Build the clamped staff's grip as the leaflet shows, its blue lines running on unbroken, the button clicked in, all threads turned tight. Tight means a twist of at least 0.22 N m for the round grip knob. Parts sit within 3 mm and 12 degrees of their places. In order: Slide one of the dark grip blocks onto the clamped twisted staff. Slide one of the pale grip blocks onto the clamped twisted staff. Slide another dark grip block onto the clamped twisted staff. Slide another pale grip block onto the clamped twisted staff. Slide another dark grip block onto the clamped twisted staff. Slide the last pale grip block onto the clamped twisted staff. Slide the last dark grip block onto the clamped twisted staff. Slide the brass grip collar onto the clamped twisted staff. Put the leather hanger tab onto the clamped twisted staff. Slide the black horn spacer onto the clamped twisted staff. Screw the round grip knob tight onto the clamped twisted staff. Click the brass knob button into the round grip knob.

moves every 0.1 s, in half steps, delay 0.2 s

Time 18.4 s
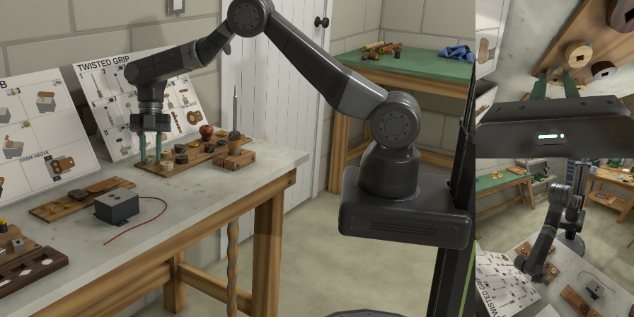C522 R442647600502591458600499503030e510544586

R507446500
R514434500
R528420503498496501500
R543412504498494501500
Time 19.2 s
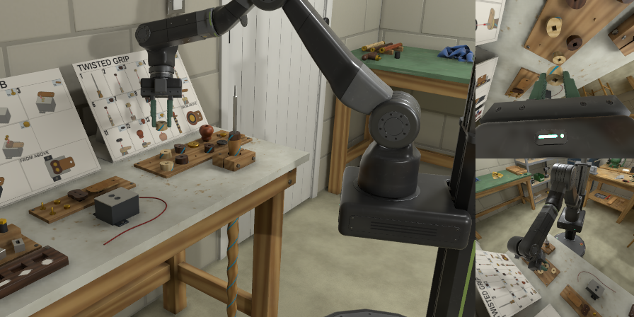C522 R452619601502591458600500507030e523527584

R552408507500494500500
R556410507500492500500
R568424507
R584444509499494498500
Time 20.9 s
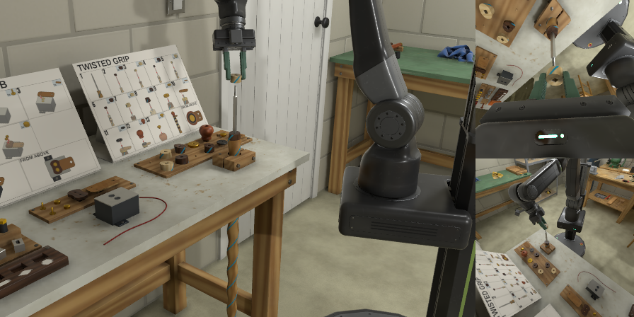C522 R501589607507591458599500517030e564500577

R502524499
R502530499
R502536499
R502532499
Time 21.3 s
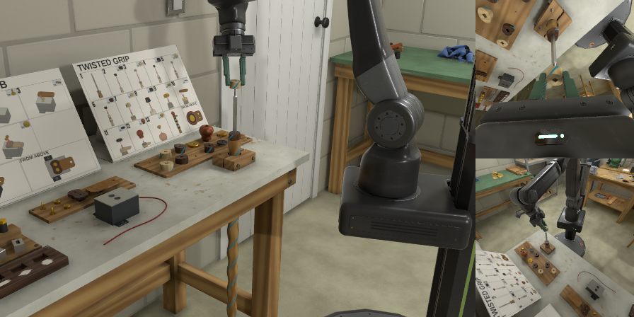C522 R501594607506591458599500514030e562500578

R502530499
R502544499
R502562499
R501570497
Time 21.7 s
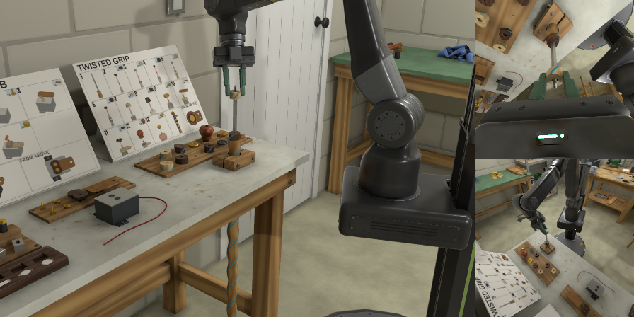C522 R501602607506591458599500514030e559502580

R502572499
R502566499
R502552499
R502536499
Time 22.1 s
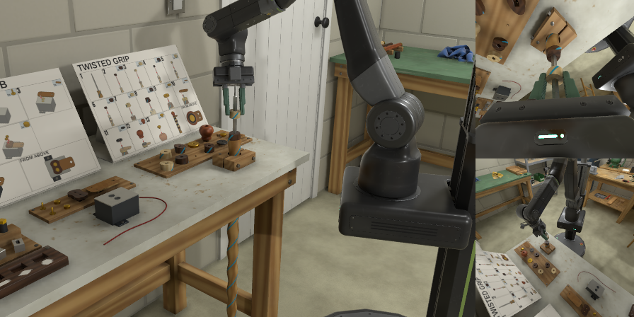C522 R501617607506591458599500514030e553506584

R502524499
R502510499
hold
hold
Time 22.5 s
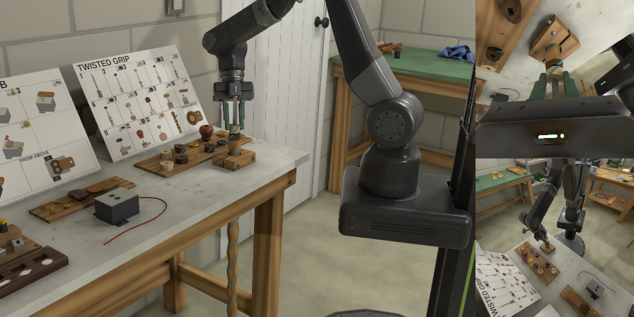C522 R501626607506591458599500514030e548509586

R502498499500500500513
hold
hold
hold
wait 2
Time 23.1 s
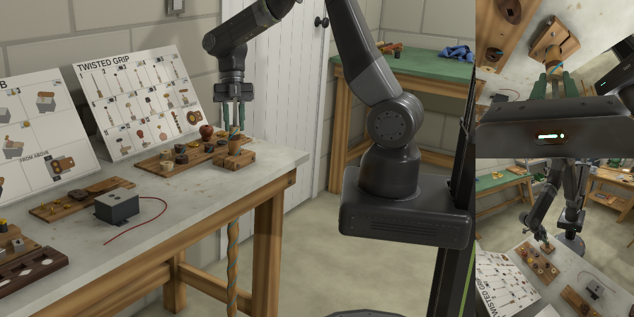C522 R501626607506591458599500514038e548509586

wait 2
R499494510
R497490525
R490486544
R481486552500496500500
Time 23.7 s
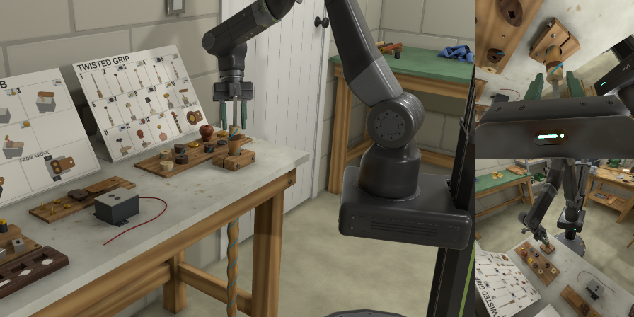C522 R500626609506591458599500514043e548509587

R465500541500488500500
R446516522500480500500
R428528513500472500500
R419534511500468500500
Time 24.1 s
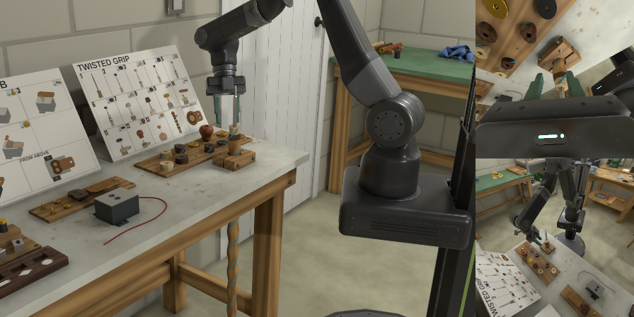C522 R494625619509591458598500520043e544513592

R418538509501468502500
R417538507501468502500
R420534508501470502500
R427532508500472500500
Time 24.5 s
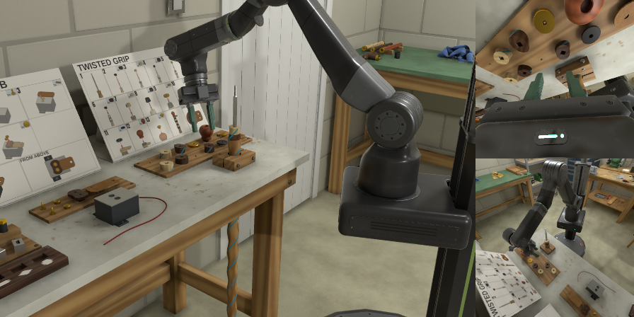C522 R476633621518591462590500543043e529526595

R447524505500480500500
R468516501501488502500
R487504499501494502500
R497500499
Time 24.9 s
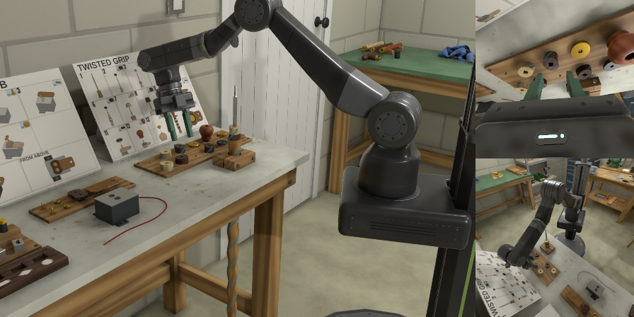C522 R462639623525590466581500559043e515541596

hold
hold
R502508499500498500500
R502518499
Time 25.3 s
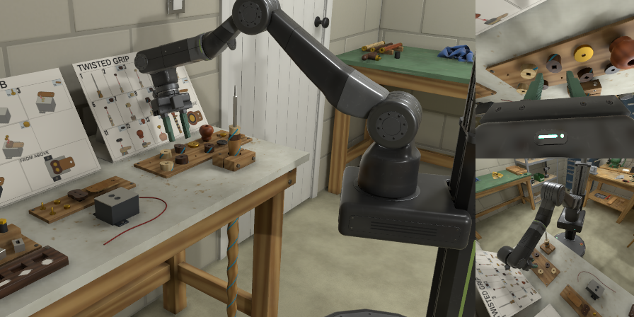C522 R461640623526591466580500560043e514543596

R502524499500498500500
R502526499501496502500
R502524499
R502518499500500500500
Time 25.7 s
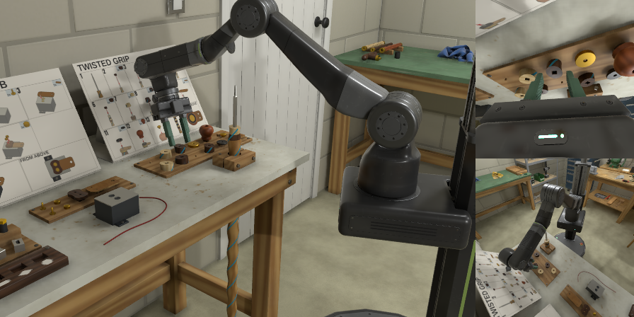C522 R461644623526591467579500561043e513545596

R502510499
hold
hold
R503498498500500500460
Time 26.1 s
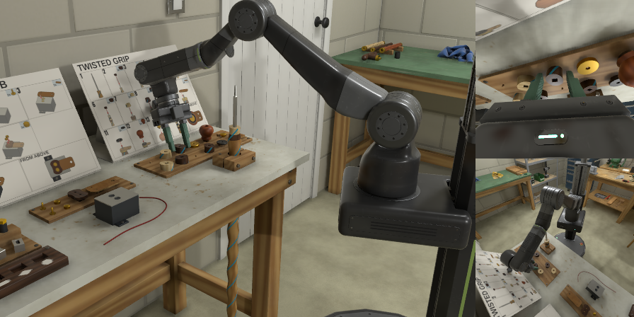C522 R461647623526591467579500562043e512547596

R502498499500500500460
R502498499500500500460
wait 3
R502498499500500500460
R502498499500500500490
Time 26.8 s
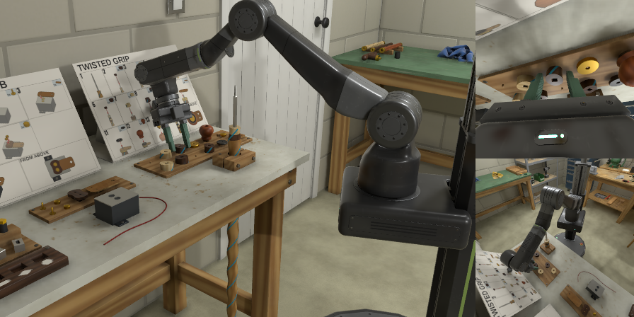C522 R461647623526591467579500562042e512547596

R502498499500500500490
R502498499500500500490
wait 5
R502484499
R502466499
R505446497501498502500
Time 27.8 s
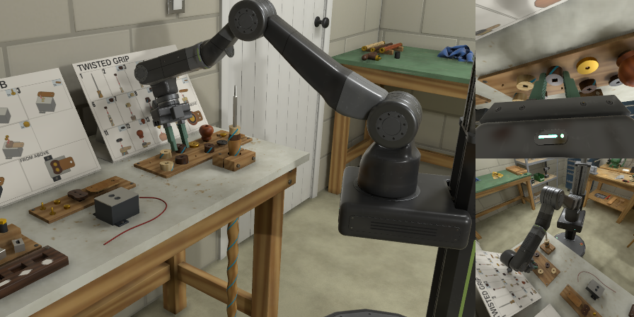C522 R461647623527590467579500562030e512547597

R508432495
R520418490500494500500
R532410487499488498500
R538404485500486500500
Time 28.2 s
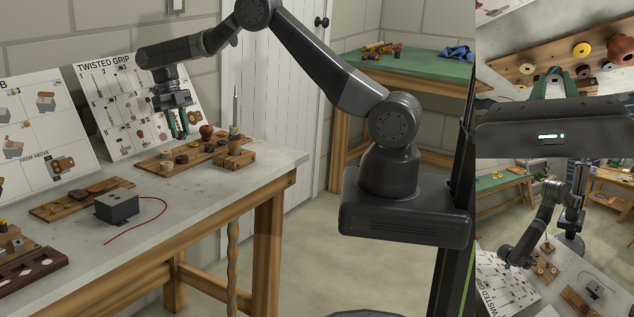C522 R462635623526591467578500563030e515541595

R538402485500486500500
R536400487499486498500
R535402485499486498500
R540406482500486500500
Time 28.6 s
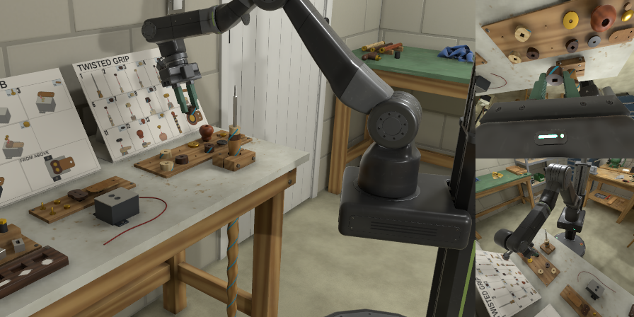C522 R470614620529591470571500571030e524528590

R548410479500488500500
R564428474502488499500
R580450469501488497500
R587474466499492498500
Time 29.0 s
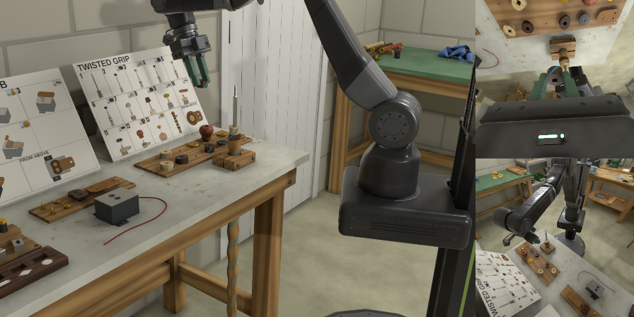C522 R480594616532591473564500577030e535517584

R586494467500494500500
R567502475500496500500
R543500482
R521500492
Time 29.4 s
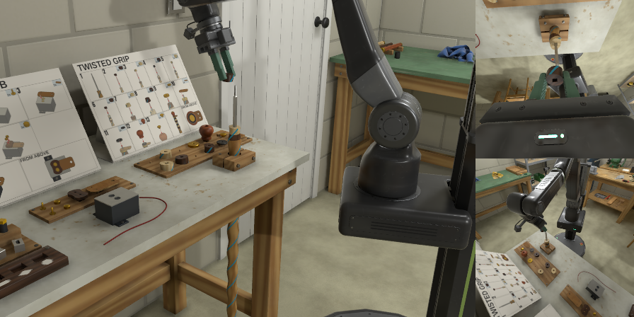C522 R498590609534591476559500581030e550505577

hold
R502498499
hold
R502500499
R503508498
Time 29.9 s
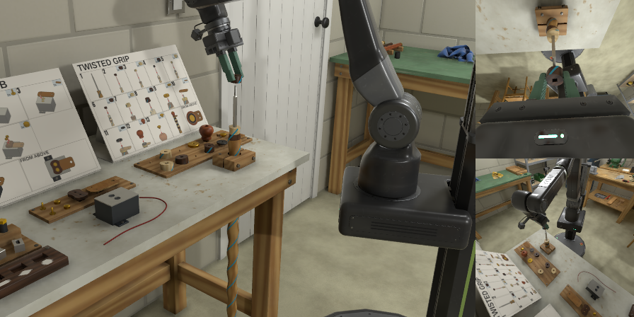C522 R501590607534591476558500581030e555503576

R503518498
R502526499
R502530499
R502532499
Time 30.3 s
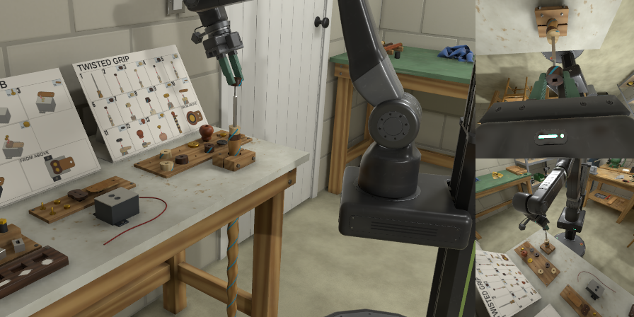C522 R501593607534591476558500581030e554503576

R502534499
R502536499
R502538499
R502556499
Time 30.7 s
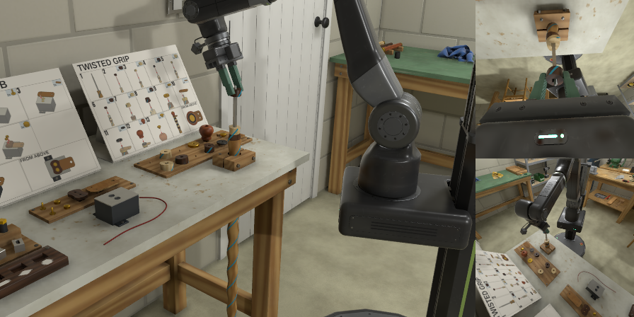C522 R501600607535591476558500581030e551505577

R502570499
R502570499
R502560499
R502542499
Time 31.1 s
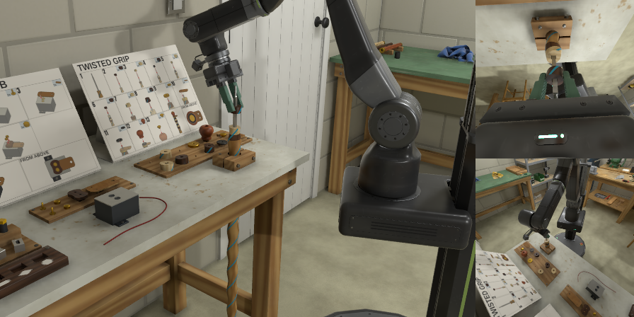C522 R502613607535591476558499581030e547508579

R502526499
R502510499
R502502499
hold
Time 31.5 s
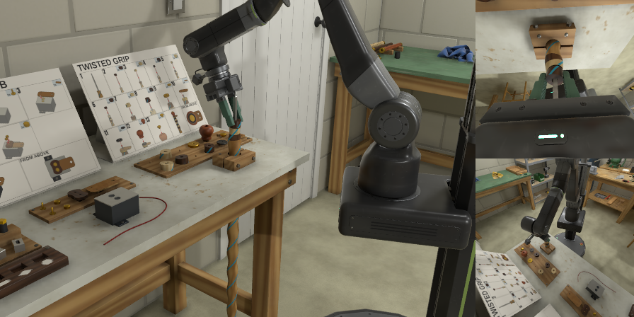C522 R502622607534591476558500581030e542511581

hold
R502498499500500500513
hold
hold
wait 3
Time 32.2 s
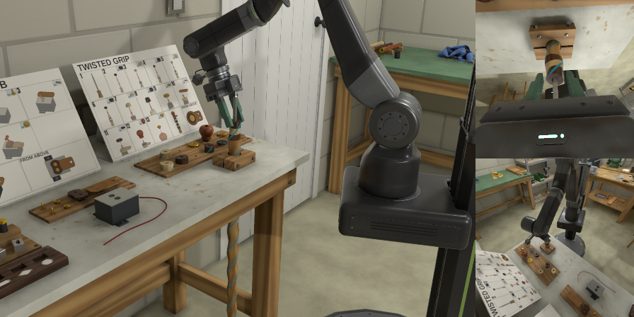C522 R502622607534591476558500581043e542511581

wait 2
R488494507
R472488520
R451484531500498500500
R436482533
R429496514500492500500
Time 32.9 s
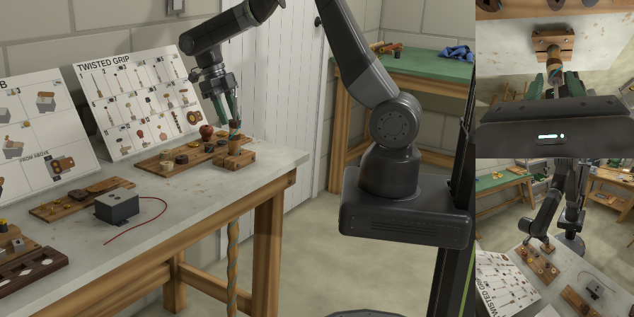C522 R497620611534591476558500581043e540512582

R426516488500486500500
R425534460500480500500
R427546444501478502500
R430550438501476502500
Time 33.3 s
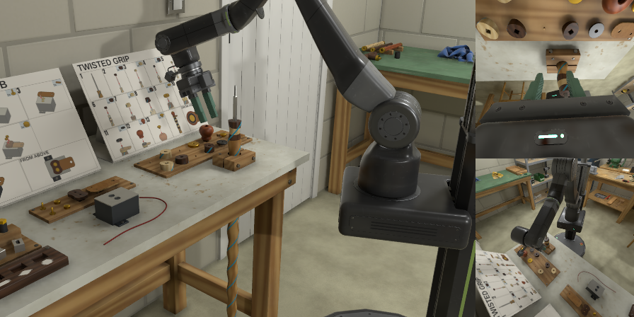C522 R481621612537590478552500586043e530520584

R433550438501476502500
R434548440500476500500
R436546443498478501500
R452536457498484501500
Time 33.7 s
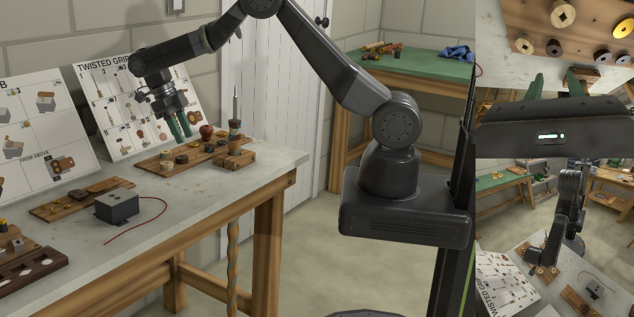C522 R465632599540591486535499594043e517531576

R471522473501490502500
R487508487
hold
R503498501498500501500
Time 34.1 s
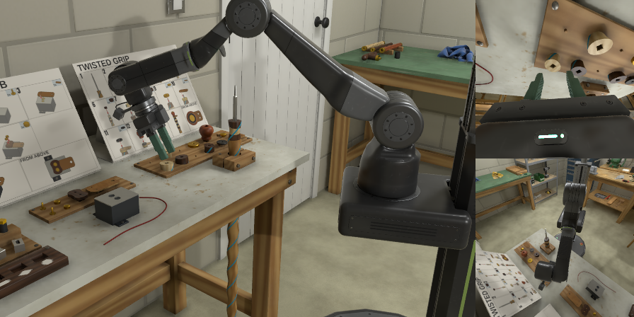C522 R455639590541591490525499597043e509541570

hold
hold
R501508502
R501518502500498500500
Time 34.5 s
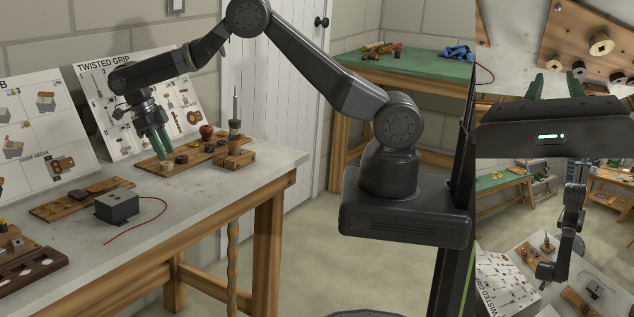C522 R455639590541591490524500597043e508541570

R502526499
R502528499500498500500
R503524501
R503518501
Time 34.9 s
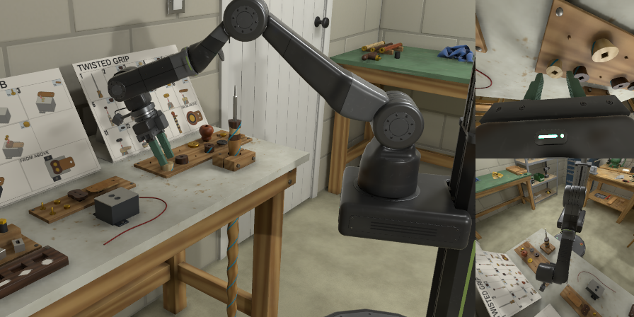C522 R455644590541591490523500597043e507543570

R502510499
hold
hold
R501498502500500500460
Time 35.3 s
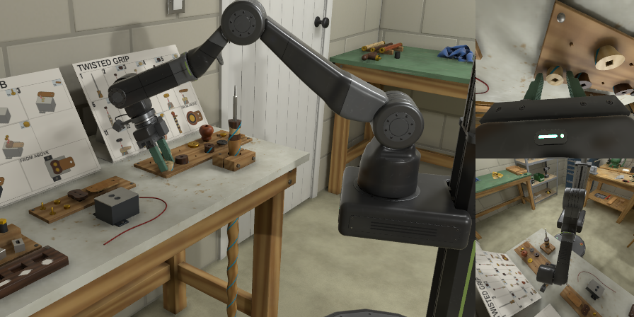C522 R455648590541591490523500597043e506545570

R501498502500500500460
R503498501500500500460
hold
hold
R502500499500500500490
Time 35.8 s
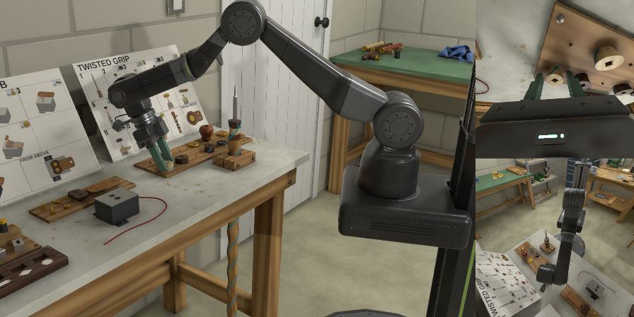C522 R455647590541591490523500597043e506545570

R502500499500500500490
R502498499500500500490
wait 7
R501482502
R503464501
